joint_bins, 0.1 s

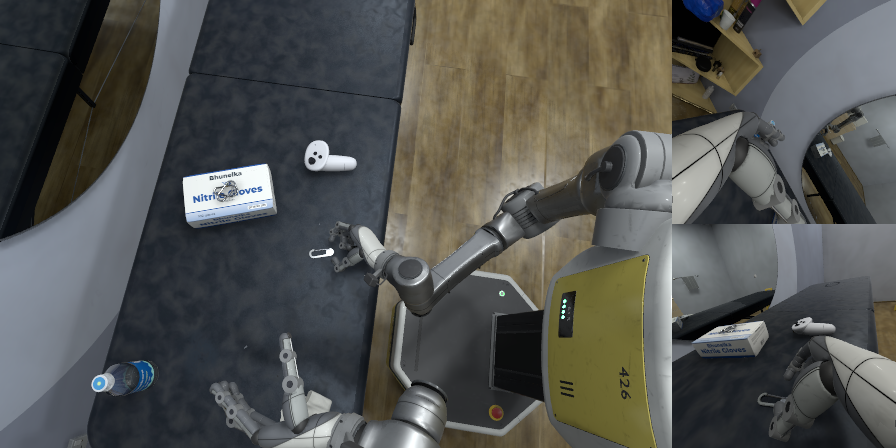R joints -3 13 -45 106 -49 -81 139, 511 -161 738, 70 19 -68, 26 -97 0, 20, tips 15 25 122, 17 76 124, 7 47 80, -11 44 71. L joints 26 13 -27 143 -7 -95 127, 577 98 1110, 65 -74 -19, -67 -67 34, 104, tips 9 10 133, 25 -112 135, 7 -113 135, -11 -113 131. Torso joints 709. Camera 464 40 1724, 5 -26 -96, -99 -15 -1

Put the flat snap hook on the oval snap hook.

129 128 128 121 128 131 132 51 128 128 128 128 128 128 128 128 128 128 128 128 128 128 128 128 128 128 128 255 128 128 128 128 128 128 128 128 128 128 128 128 128
